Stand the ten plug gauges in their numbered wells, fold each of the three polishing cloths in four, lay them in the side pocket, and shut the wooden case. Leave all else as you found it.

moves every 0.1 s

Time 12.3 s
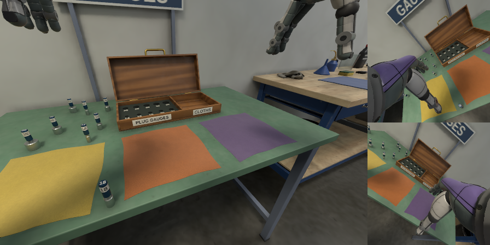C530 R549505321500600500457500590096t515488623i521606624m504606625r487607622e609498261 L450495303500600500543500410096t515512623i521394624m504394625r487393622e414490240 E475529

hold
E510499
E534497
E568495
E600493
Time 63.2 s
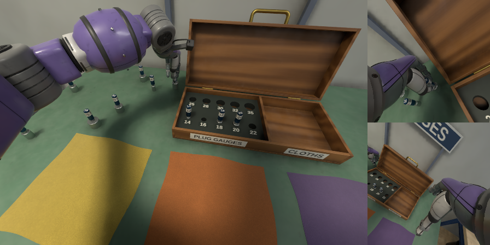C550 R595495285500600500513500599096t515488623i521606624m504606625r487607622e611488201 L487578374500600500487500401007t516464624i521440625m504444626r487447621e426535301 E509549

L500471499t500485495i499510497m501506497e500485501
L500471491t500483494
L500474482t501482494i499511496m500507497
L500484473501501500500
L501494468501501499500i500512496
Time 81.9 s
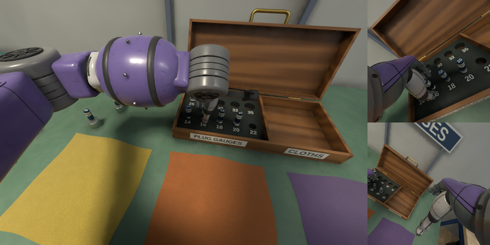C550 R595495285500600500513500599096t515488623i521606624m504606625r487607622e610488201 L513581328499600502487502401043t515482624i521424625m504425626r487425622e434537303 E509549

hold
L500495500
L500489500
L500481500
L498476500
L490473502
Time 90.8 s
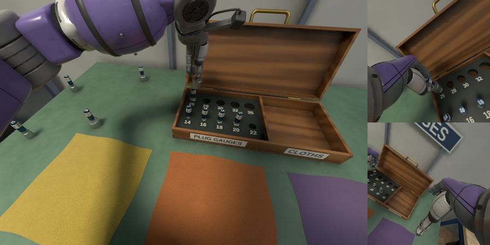C550 R595495285500600500514500599096t515488623i521606624m504606625r487607622e610488201 L508558347501600501486501401006t516463624i521439626m504446624r487448622e433525303 E509549

L541500501
L540504500
L537509501
L524519500
L512528500
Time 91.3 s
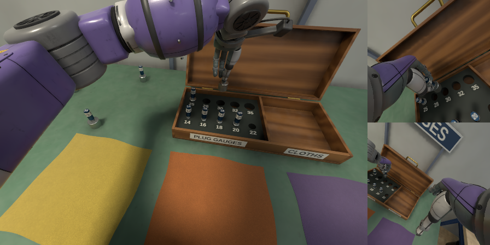C550 R595496285500600500514500599096t515488623i521606624m504606625r487607622e610488201 L528562348501600501486501401006t515463624i522440625m504446625r487448622e451527305 E509549

L503527500e500513500
L500523500e498510500
L499516500e497508500
L499511500e498505500
L500504500t503483494
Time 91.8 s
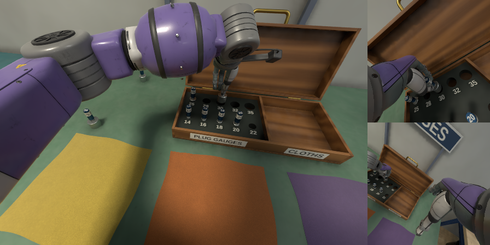C550 R595495285500600500513500599096t515488623i521606624m504606625r487607622e610488201 L528573348501600501486502401006t515463624i522440625m504446625r487448622e450532304 E509549

hold
hold
hold
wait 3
Lt504482494m500503499
L500500500
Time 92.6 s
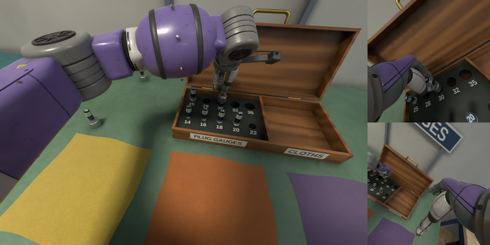C550 R595495285500600500513500599096t515488623i521606624m504606625r487607622e610488201 L528574348501600501486502401006t516463624i522439625m504446625r487448622e451532304 E509549

L499501501
L499502501
L499503501
L500503500i498516494
L500504500
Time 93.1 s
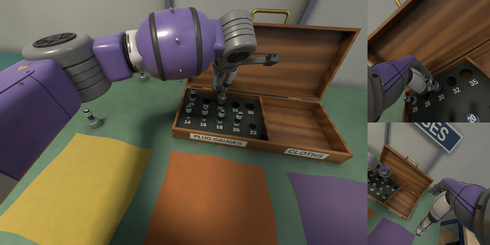C550 R595495285500600500513500599096t515488623i521606624m504606625r487607622e610488201 L528575348501600501486502401005t516463624i522439625m504446625r487448622e450532304 E509549

L500504499
L500505500
L500505500
L500505500
L500505500
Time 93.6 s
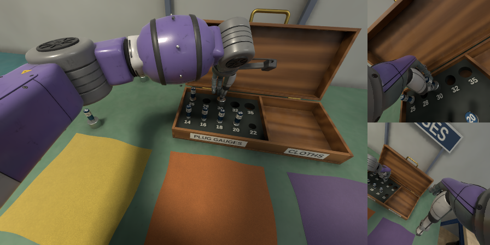C550 R595495285500600500513500599096t515488623i521606624m504606625r487607622e610488201 L528578348501600501486502401005t516463624i522439625m504447625r487448622e450534304 E509549

L500505500
L500505500
L500504500
L500505500
L500505500
